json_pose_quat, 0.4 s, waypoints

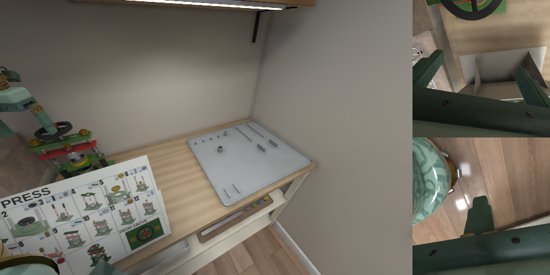R 150 -289 466, 19 -5 -98, 66 -73 17, 0. L 272 634 1187, -1 1 -100, 44 -90 -2, 110. Base. Head 20 38. Camera 134 30 1424, 74 27 -61, 34 -94 0
{"right": {"position": [0.150, -0.289, 0.466], "rotation": [0.058, 0.927, 0.362, 0.082], "gripper": 0.000}, "left": {"position": [0.272, 0.634, 1.187], "rotation": [0.007, -0.974, -0.225, 0.002], "gripper": 0.110}, "base": [0.000, 0.000, 0.000], "head": [0.348, 0.662]}

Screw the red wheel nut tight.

{"right": {"position": [0.151, -0.290, 0.466]}, "left": {"position": [0.291, 0.607, 1.194], "rotation": [0.001, -0.974, -0.225, 0.004]}}
